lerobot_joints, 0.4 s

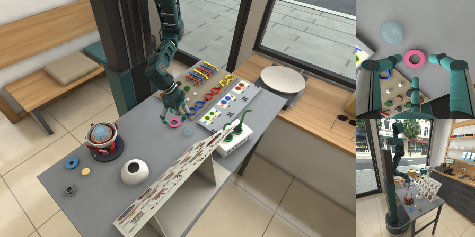R joints 65 -37 127 39 -87 93, 178 -50 48, -1 -1 -100, -94 -35 1, 66, tips 0 -41 152, 36 21 152, -36 21 152. Torso joints 826. Base. Camera 579 -535 759, -40 52 -75, 78 62 1
{"j1.pos": 65.1, "j2.pos": -37.5, "j3.pos": 126.8, "j4.pos": 39.4, "j5.pos": -86.7, "j6.pos": 92.8, "grip.pos": 45, "thumb_x.pos": 0.0, "thumb_y.pos": -41.1, "thumb_z.pos": 152.2, "index_x.pos": 35.6, "index_y.pos": 20.6, "index_z.pos": 152.2, "middle_x.pos": -35.8, "middle_y.pos": 20.7, "middle_z.pos": 152.1, "t1.pos": 825.8, "forward.pos": 0.0, "left.pos": 0.0, "turn_left.pos": 0.0}

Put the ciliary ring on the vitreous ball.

{"j1.pos": 65.7, "j2.pos": -37.8, "j3.pos": 125.8, "j4.pos": 40.0, "j5.pos": -85.7, "j6.pos": 92.5, "grip.pos": 45, "thumb_x.pos": 0.0, "thumb_y.pos": -41.8, "thumb_z.pos": 152.2, "index_x.pos": 35.7, "index_y.pos": 21.0, "index_z.pos": 152.3, "middle_x.pos": -35.9, "middle_y.pos": 21.1, "middle_z.pos": 152.1, "t1.pos": 825.8, "forward.pos": 0.0, "left.pos": 0.0, "turn_left.pos": 0.0}
